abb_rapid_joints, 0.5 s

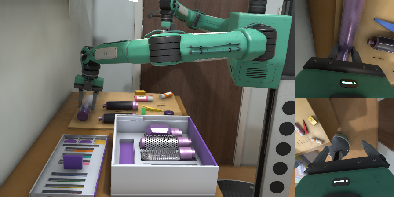R joints 97 58 -77 123 -76 103 -112, 458 -253 242, 0 0 -100, 0 -100 0, 110. L joints 88 36 -99 75 86 -76 -41, 726 266 35, 10 3 -99, -98 -16 -11, 42. Torso joints 566. Base. Camera 338 1508 448, 11 -95 -28, -99 -12 5
T_ROB_R: MoveAbsJ [97.3,57.6,-77.1,123.2,-76.5,103.5,-112.4], vmax, fine, tool0;
T_ROB_R: g_MoveTo 110.0;
T_ROB_L: MoveAbsJ [88.1,36.4,-99.4,74.9,86.1,-75.6,-41.0], vmax, fine, tool0;
T_ROB_L: g_MoveTo 42.0;
Set_torso [566.4];
Set_base [0.0,0.0,0.0];

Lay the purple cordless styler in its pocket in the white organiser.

T_ROB_R: MoveAbsJ [97.4,57.5,-77.1,123.4,-76.4,103.5,-112.2], vmax, fine, tool0;
T_ROB_L: MoveAbsJ [90.6,40.2,-98.2,79.0,86.8,-78.6,-41.2], vmax, fine, tool0;
T_ROB_L: g_MoveTo 32.1;
